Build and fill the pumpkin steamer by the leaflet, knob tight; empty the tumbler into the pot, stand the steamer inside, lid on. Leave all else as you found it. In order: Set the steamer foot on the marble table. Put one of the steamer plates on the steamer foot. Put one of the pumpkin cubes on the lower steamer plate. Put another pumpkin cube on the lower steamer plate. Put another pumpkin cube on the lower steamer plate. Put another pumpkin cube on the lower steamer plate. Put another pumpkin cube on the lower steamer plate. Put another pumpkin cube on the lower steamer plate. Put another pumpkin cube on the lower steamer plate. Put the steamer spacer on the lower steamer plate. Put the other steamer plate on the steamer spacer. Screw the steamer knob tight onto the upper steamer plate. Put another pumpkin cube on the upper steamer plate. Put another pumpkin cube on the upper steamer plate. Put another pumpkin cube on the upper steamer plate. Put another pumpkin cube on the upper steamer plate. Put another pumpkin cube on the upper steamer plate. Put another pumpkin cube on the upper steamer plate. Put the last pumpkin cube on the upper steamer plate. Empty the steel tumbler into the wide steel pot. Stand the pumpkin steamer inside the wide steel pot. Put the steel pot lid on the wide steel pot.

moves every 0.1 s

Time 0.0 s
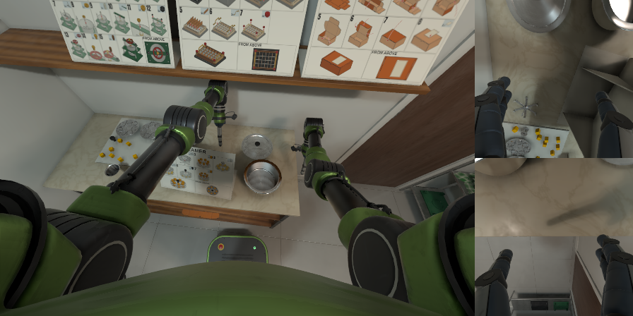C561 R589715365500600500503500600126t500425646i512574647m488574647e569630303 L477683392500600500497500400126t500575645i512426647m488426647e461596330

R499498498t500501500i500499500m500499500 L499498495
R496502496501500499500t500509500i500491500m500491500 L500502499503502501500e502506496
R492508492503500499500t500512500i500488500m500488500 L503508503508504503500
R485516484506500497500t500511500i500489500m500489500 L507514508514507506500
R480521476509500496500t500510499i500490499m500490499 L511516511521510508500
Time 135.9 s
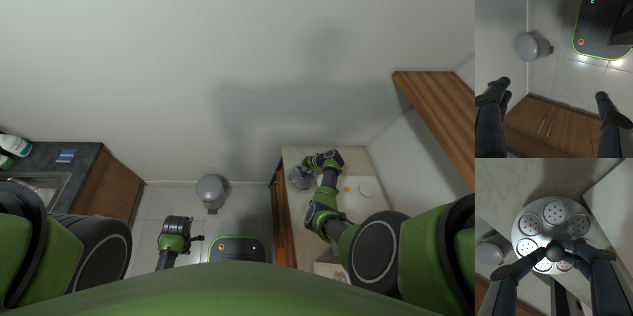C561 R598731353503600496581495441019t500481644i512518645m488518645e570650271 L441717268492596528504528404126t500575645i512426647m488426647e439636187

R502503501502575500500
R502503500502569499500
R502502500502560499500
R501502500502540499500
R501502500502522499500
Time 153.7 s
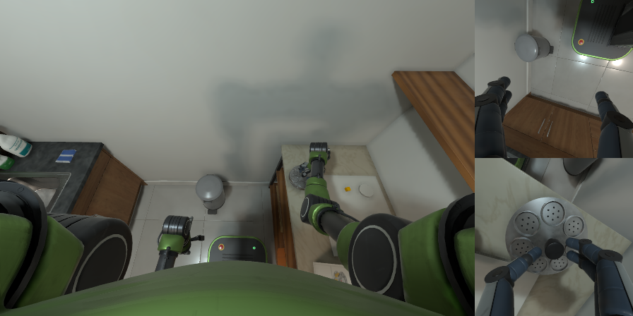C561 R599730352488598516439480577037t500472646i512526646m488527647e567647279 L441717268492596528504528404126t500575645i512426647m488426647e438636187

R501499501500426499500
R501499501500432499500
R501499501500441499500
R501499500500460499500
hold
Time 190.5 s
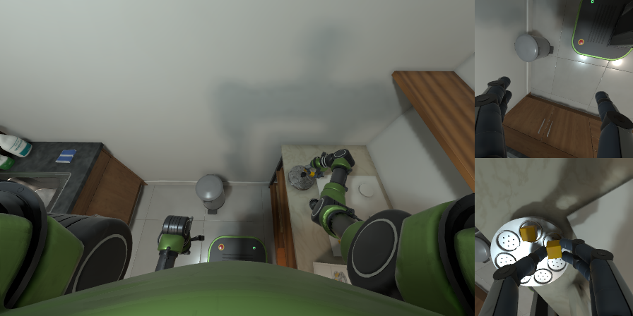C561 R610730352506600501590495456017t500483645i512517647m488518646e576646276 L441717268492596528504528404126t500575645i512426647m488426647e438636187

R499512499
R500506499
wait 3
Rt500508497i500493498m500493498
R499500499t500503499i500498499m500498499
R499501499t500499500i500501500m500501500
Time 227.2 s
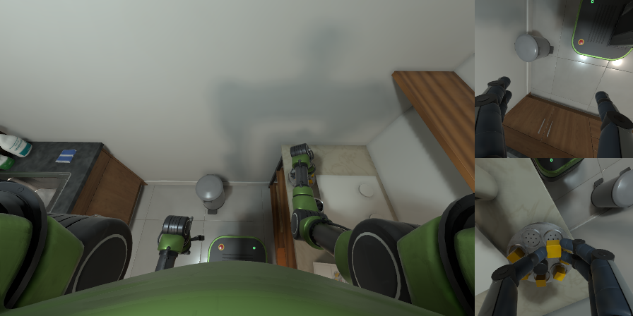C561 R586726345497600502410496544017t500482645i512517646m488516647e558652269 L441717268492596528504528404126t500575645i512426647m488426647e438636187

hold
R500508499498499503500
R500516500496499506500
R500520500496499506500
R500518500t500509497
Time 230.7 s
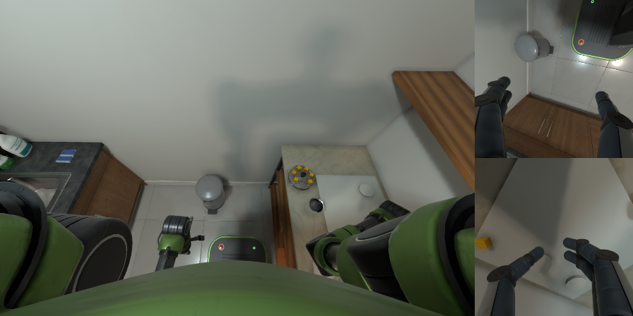C561 R663724278506599514429494570029t500476645i512523647m488523647e569654249 L441717268492596528504528404126t500575645i512426647m488426647e438636187

R563502445502508495500
R563503446502508495500
R560506448501507495500
R551512455501506496500
R540518464501505497500
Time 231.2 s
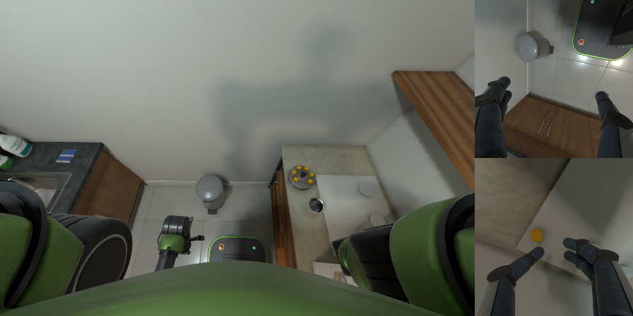C561 R690727254513598516437496577029t500476645i512523647m488523647e587650248 L441717268492596528504528404126t500575645i512426647m488426647e438636187

R526520477
R514518488500502498500
R505512496
hold
hold
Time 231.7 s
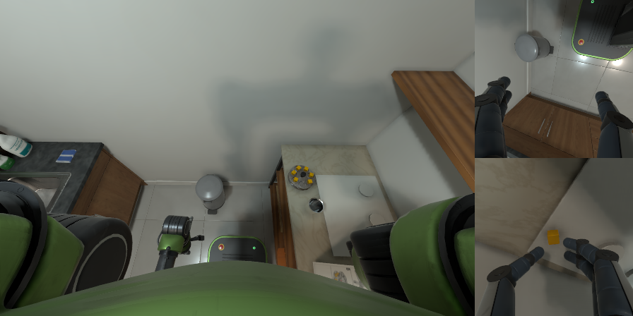C561 R695733250515598516438497579029t500476645i512523647m488523647e596646247 L441717268492596528504528404126t500575645i512426647m488426647e438636187

hold
hold
hold
hold
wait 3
R498504501
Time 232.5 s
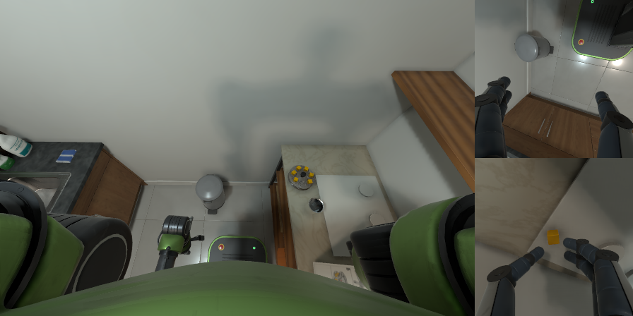C561 R695733250515598516438497579029t500476645i512523647m488523647e596646247 L441717268492596528504528404126t500575645i512426647m488426647e438636187

R499509501
R499517501500500501500
R500521501
R500519500
R499515500
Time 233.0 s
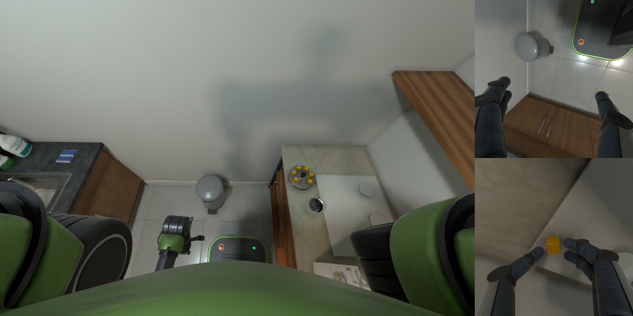C561 R695740250514598516438496579029t500476645i512523647m488523647e601643247 L441717268492596528504528404126t500575645i512426647m488426647e438636187

R498508500
hold
hold
hold
Rt500503500i500496500m500495499
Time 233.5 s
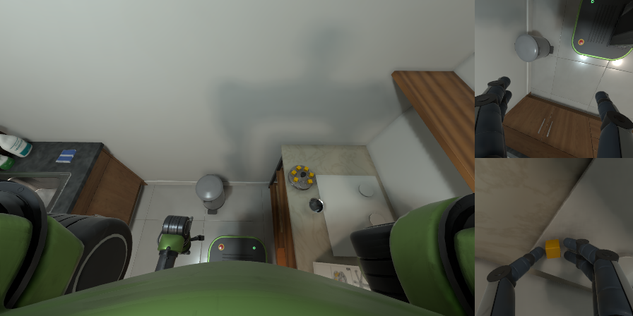C561 R695742250514598516438496579029t500476645i512523647m488523647e603642248 L441717268492596528504528404126t500575645i512426647m488426647e438636187

R500498500t500504500i500495500m500494499
Rt500504500i500495500m500494500
R500496500t500504500i500495500m500495500
R499491500t500504500i500495500m500496500
R497484501500499500500t500499500i500495500m500499500
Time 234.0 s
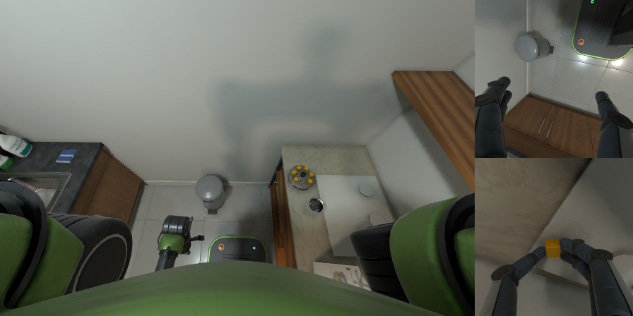C561 R695741250514598516438496579019t500480646i512517647m488517647e602642247 L441717268492596528504528404126t500575645i512426647m488426647e438636187

R491476507500496500500t500503499i500497499m500497499
R481471515500491500500t500508497i500495498m500494498
R467471528500484500500t500512496i500494497m500492497
R454475539500477500500i500493497
R444481548500472500500i500492497m500491497
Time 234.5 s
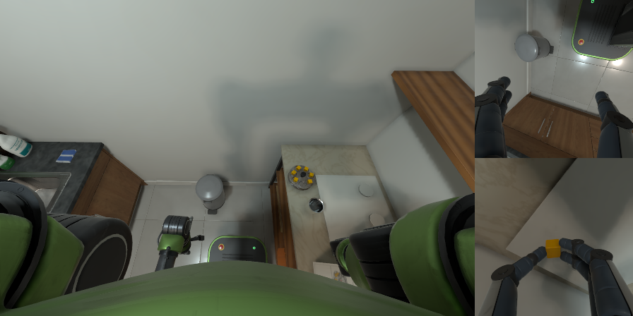C561 R684730260511598518425497566017t500482645i512516647m488516647e586650247 L441717268492596528504528404126t500575645i512426647m488426647e438636187

R439485552500470500500
R437488554501469500500
R437490555501468500500
R437490555501468500500
R437490555501468500500
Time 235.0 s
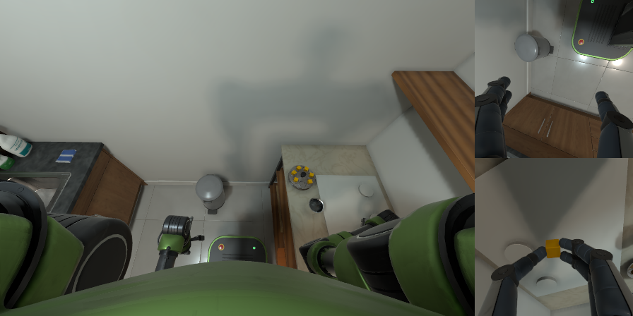C561 R659725282503598520404497528017t500482645i512516647m488516647e563655246 L441717268492596528504528404126t500575645i512426647m488426647e438636187

R437490555501468501500
R436489556501468501500
R436489556501468501500
R436489556501468501500
R436490555501468501500
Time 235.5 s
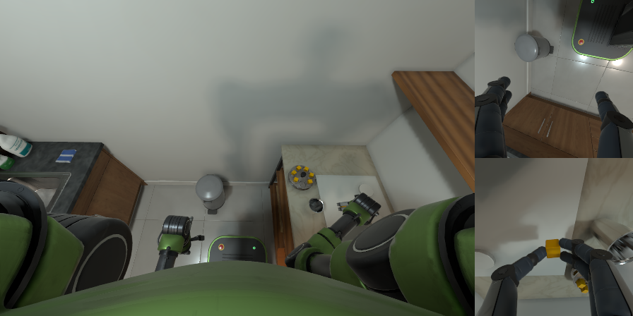C561 R634721305494598519401497484017t500482645i512516647m488516647e552656241 L441717268492596528504528404126t500575645i512426647m488426647e438636187

R437491555501468501500
R437492556501468501500
R437493556501468501500
R437496555501468501500
R440500553501469501500
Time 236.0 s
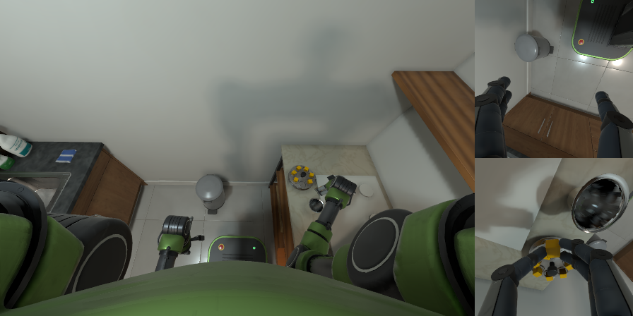C561 R611718325486598515416496446017t500482645i512516647m488516647e551656239 L441717268492596528504528404126t500575645i512426647m488426647e438636187

R449509545501474501500
R459516536501479501500
R473520523501487501500
R485519513500493500500
R494514505500497500500
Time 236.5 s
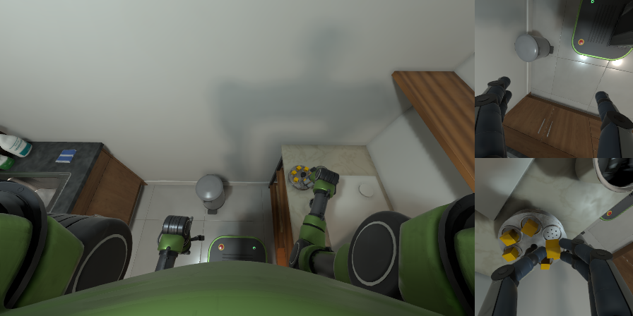C561 R595724338482598510434496425017t500482645i512516647m488516647e554656243 L441717268492596528504528404126t500575645i512426647m488426647e438636187

hold
hold
hold
hold
R500508498501500502500
R501516497501500503500
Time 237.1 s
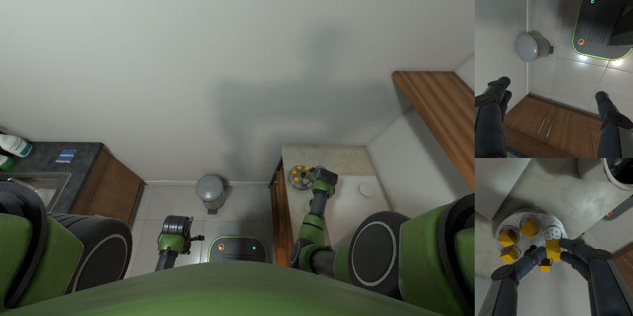C561 R595726339482598511434496425017t500482645i512516647m488516647e555656244 L441717268492596528504528404126t500575645i512426647m488426647e438636187

R501520497
R500519498
R500513499
hold
hold
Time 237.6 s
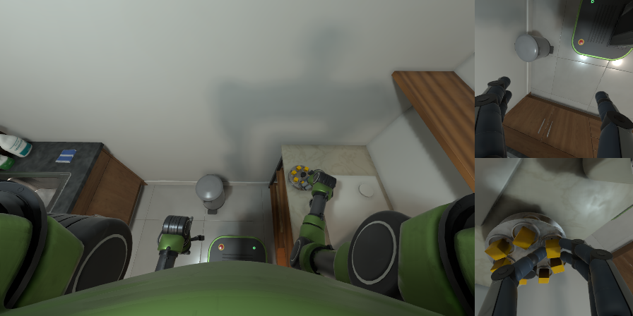C561 R595733338480597511434495425017t500482645i512516647m488516647e555656245 L441717268492596528504528404126t500575645i512426647m488426647e438636187

hold
hold
Rt500505499i500496499m500496499
R500501500t500499500i500499500m500499500
Rt500499500i500502500m500502500
R500500500t500498500i500503500m500503500
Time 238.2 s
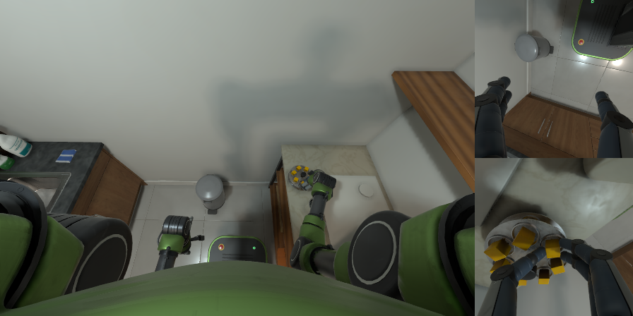C561 R595733338480597511434495425019t500480645i512517647m488517647e555656245 L441717268492596528504528404126t500575645i512426647m488426647e438636187

R500491499t500497500i500504500m500504500
R499481500500501500500t500496500i500504500m500504500
R495470503498506500500t500498500i500504500m500504500
R489465507496514499500t500499500
R481469514492524499500
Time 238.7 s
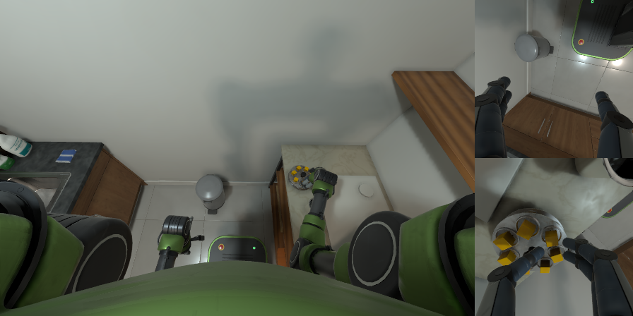C561 R594726339480597511430494429028t500476645i512522647m488522647e555656244 L441717268492596528504528404126t500575645i512426647m488426647e438636187

R475477519489534499500
R473486523487540500500
R473493524486543501500
R475496523485543503500
R476497521485543505500
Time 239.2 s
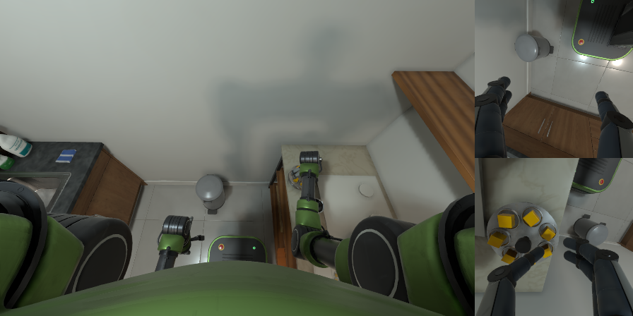C561 R584720347483598503404484475029t500476645i512523647m488523647e557655258 L441717268492596528504528404126t500575645i512426647m488426647e438636187

R478497519486542507500
R480496517486542509500
R482496516487542512500
R483496515487541514500
R483496514488541515500
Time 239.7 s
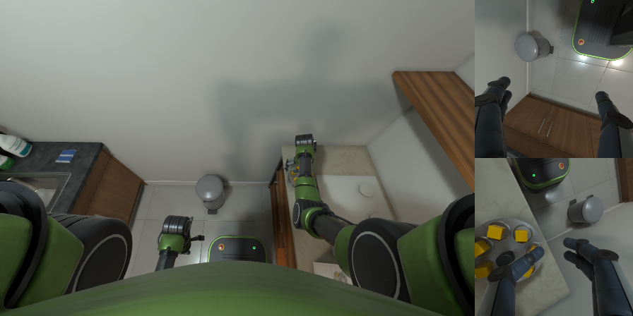C561 R575719355469595498411472537029t500476645i512523647m488523647e561648278 L441717268492596528504528404126t500575645i512426647m488426647e438636187

R483496514489540516500
R481495513490541517500
R479495513492541518500
R474494512495541518500
R470493511497541517500
